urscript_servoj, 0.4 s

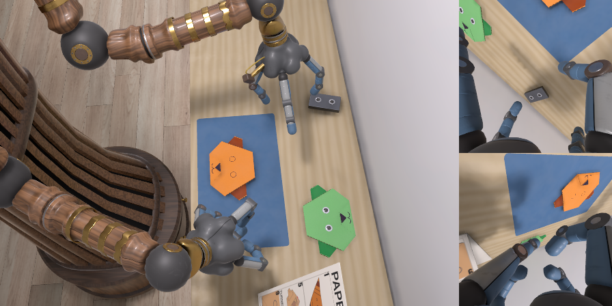R joints 18 -7 11 108 40 -89 -71, 555 -310 109, 44 47 -76, 53 55 64, 15, tips 0 0 179, 34 0 132, 0 34 132, -34 0 132. L joints -63 28 70 92 -12 -89 -11, 699 59 125, 25 -20 -95, -97 1 -26, 108, tips 0 71 179, 146 0 158, 0 -57 179, -144 0 160. Torso joints 559. Base. Camera 579 -626 1077, -5 47 -88, 100 -2 -6
servoj([0.3169, -0.1235, 0.1836, 1.8867, 0.6955, -1.5528, -1.2462]) # right
rq_move(236) # right
set_thumb([0.000, 0.000, 0.179]) # right
set_index([0.034, 0.000, 0.132]) # right
set_middle([0.000, 0.034, 0.132]) # right
set_ring([-0.034, 0.000, 0.132]) # right
servoj([-1.0940, 0.4871, 1.2192, 1.6140, -0.2142, -1.5504, -0.2003]) # left
rq_move(114) # left
set_thumb([0.000, 0.071, 0.179]) # left
set_index([0.146, 0.000, 0.158]) # left
set_middle([0.000, -0.057, 0.179]) # left
set_ring([-0.144, 0.000, 0.160]) # left
set_torso([0.559])
set_base([0.000, 0.000, 0.0000])

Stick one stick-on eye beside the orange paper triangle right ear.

rq_move(235) # right
set_thumb([0.000, -0.001, 0.179]) # right
set_index([0.035, 0.000, 0.132]) # right
servoj([-0.9707, 0.6033, 1.1768, 1.4741, -0.3924, -1.5690, -0.0593]) # left
rq_move(160) # left
set_thumb([0.000, 0.051, 0.179]) # left
set_index([0.145, 0.000, 0.158]) # left
set_middle([0.000, -0.038, 0.170]) # left
set_ring([-0.146, 0.000, 0.157]) # left
